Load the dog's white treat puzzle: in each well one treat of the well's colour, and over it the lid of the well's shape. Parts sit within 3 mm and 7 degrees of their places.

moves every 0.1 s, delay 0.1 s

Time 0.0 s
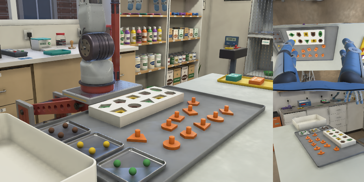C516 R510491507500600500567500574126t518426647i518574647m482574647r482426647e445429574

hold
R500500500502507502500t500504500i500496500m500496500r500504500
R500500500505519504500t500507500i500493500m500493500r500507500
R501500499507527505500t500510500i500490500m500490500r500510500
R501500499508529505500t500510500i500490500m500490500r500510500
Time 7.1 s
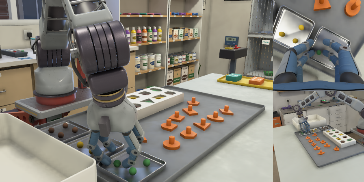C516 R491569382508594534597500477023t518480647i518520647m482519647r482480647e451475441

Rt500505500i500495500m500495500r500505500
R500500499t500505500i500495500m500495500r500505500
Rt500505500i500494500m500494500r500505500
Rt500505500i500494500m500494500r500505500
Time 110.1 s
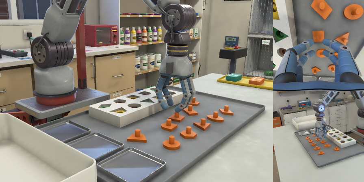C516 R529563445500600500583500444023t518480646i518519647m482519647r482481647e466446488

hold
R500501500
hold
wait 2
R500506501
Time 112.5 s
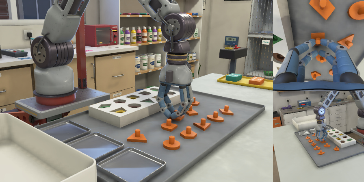C516 R529566445500600500583500444009t518486646i518511646m482506644r482493644e467447487

R488475510500501500500t500510496i500486494m500492496r500509496
R478480519500503500500i500487495m500492497r500508497
R469490527500505500500
R464496532500506500500
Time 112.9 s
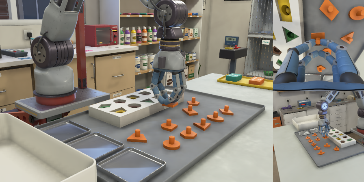C516 R520559452500600500580500441009t518487646i518511646m482506644r482494644e457440494

R463499533500507500500
R462500534500507501500
R462500534500507501500
R464500533501506500500
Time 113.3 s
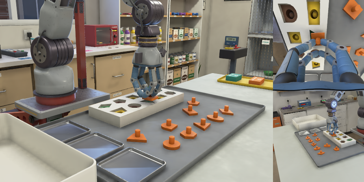C516 R505559466500600499574500433009t518487646i518512646m482506644r482494644e445433504

R467500529501505500500
R476502521
R486504512
R495504505
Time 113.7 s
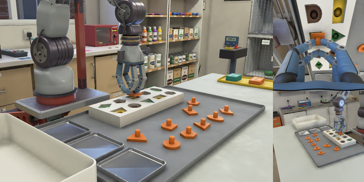C516 R494559475500600500571500430009t518487646i518512646m482506644r482494644e437430510

hold
R500500500
hold
hold
R500501499500499500500
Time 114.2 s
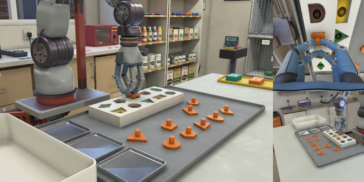C516 R494560476500600500571500430009t518487646i518512646m482506644r482494644e437430510

R500503499
R500505499500499500500
R500506500
R500506500
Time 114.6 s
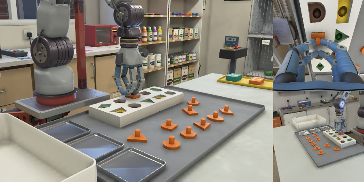C516 R494562475500600500572500431009t518487646i518512646m482506644r482494644e438431509

R500505500
R500503500
hold
hold
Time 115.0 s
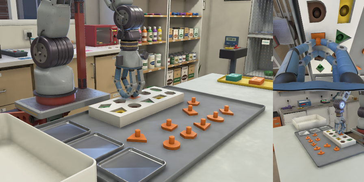C516 R494563475500600500572500431009t518487646i518512646m482506644r482494644e439431508

R500501500t500507498i500489496m500494498r500506498
Rt500502499i500496499m500498499r500502499
Rt500499500i500501500m500501500r500499500
hold
Rt500499500i500501500m500501500r500499500
Rt500499500i500501500m500501500r500499500
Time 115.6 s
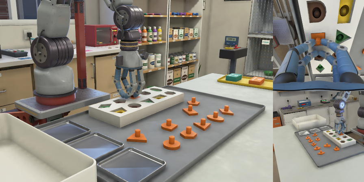C516 R494563475500600500572500431013t518485646i518514647m482508645r482492645e439431508

Rt500497500i500503500m500503500r500497500
R501498500t500495500i500507500m500508501r500492501
R501491500i500505500m500510501r500491501
R505486500t500498500r500492501
R515485502500499500500m500505501r500495501
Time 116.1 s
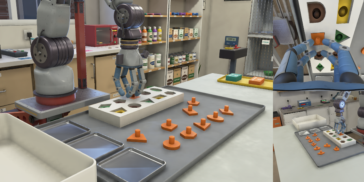C516 R495560475500600500572500431023t518480647i518519647m482516646r482484646e437431509

R528489504500498500500m500503501r500497501
R540494505500496500500
R547498505500495500500
R550500506500495500500
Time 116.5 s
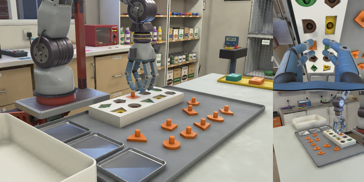C516 R510557477500600500575500434023t518481647i518519647m482519646r482481646e445433508

R550500506500495500500
R551501506500494499500
R551501506500494499500
R550500506500494500500
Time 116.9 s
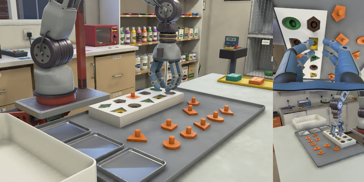C516 R531557480500600500581500441023t518481647i518519647m482519646r482481646e460438506

R547503506500495500500
R541509505500496499500
R532515504500497499500
R518517502
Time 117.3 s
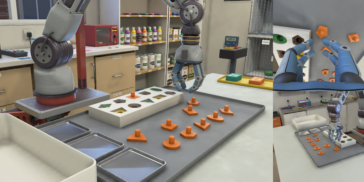C516 R548560482500600500584500446023t518481647i518519647m482519647r482481646e473446505

R507515501
hold
hold
hold
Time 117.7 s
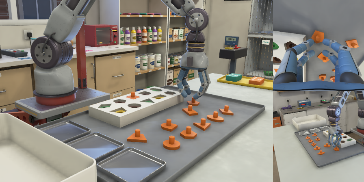C516 R550564482500600500584500446023t518481647i518519647m482519647r482481646e476448504

R500500500
R500501500
R500505501
R499510501
R500513501
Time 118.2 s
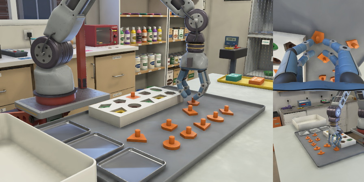C516 R550566483500600500584500446023t518481647i518519647m482519647r482481646e476448504

R500512500
R500508500
hold
hold
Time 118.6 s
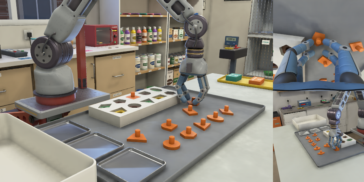C516 R550570483500600500584500446023t518481647i518519647m482519647r482481646e478449504

hold
R500500500501500500500t500503500i500497500m500497500r500502500
Rt500505500i500494500m500495500r500505500
hold
Rt500505500i500494500m500495500r500505500
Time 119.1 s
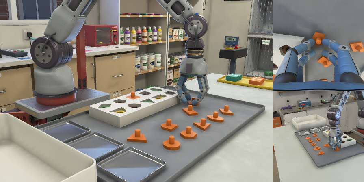C516 R550570483500600501584500446014t518485647i518515647m482515647r482485647e478449503

Rt500505500i500495500m500495500r500505500
Rt500502500i500498499m500495500r500505500
Rt500503498i500494497m500496498r500504498
R501499500t500506497i500489495m500493496r500507496
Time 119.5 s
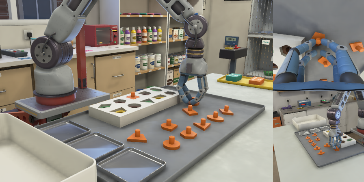C516 R550569483500600501584500446011t518486647i518513647m482510646r482490646e478449503

R502491499t500509496i500485494m500490495r500510495
R502481498
R498469497t500510496
R492465496500499500500
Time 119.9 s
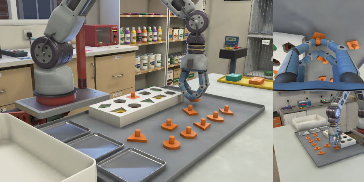C516 R550562482500600501584500446009t518487646i518512646m482506644r482494644e475447504

R478472493500497500500
R464484489500494500500
R453493485500491500500
R449498483500489500500
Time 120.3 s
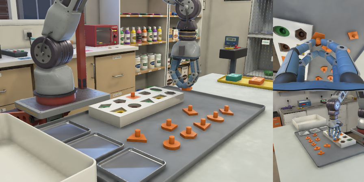C516 R537554478501600500588500453009t518487646i518512646m482506644r482494644e462440505

R447500483500489501500
R446500483499489501500
R446500483499489501500
R447500484500488500500
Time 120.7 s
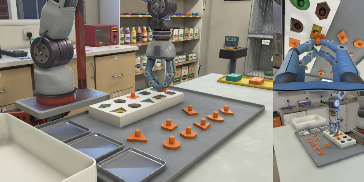C516 R514554470500600500595500468009t518487646i518512646m482506644r482494644e448434505

R447500484500488500500
R448500484500489501500
R452504485500491501500
R460509487500493501500
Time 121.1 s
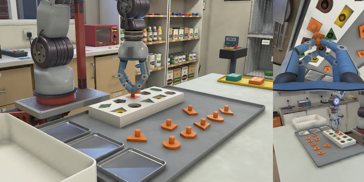C516 R493555464501600501599500483009t518487646i518512646m482506644r482494644e436431507

R474513492
R488514497
R496510500
hold
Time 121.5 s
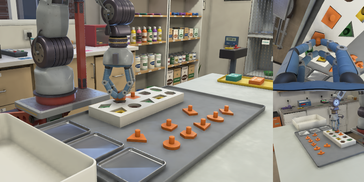C516 R486560462500600501599500486009t518487646i518512646m482506644r482494644e435431506

hold
hold
R501501499500499500500
R501503499
R501505500500499500500
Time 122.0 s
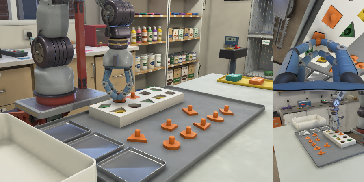C516 R486561461500600500599500487009t518487646i518512646m482506644r482494644e436431505

R500505500
R500505500
R500505500
R500504500
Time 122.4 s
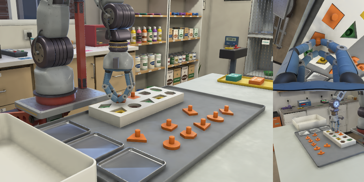C516 R486563461500600500599500488009t518487646i518512646m482506644r482494644e437431504

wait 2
Rt500507497i500490496m500495498r500505498
R500501500t500502499i500497499m500498499r500502499
Rt500499500i500501500m500501500r500499500
hold
Rt500499500i500501500m500501500r500499500
Rt500499500i500501500m500501500r500499500
Rt500497500i500503500m500503500r500497500
R500498500t500495500i500506500m500508501r500493501
